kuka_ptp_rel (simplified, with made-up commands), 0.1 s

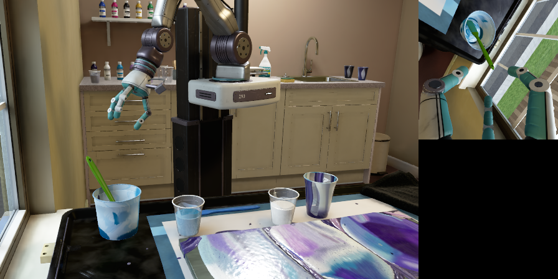R joints 79 35 124 -12 25, 130 -440 264, 11 -52 -85, -27 -84 47, 70, tips 0 -42 123, 36 21 123, -36 21 123. Torso joints 695. Camera 1030 -833 455, -78 58 -24, 59 80 2

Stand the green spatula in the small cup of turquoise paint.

PTP_REL {A1 0.91, A2 3.01, A3 -2.42, A4 -1.85, A5 9.58}
GRIP(70.0)
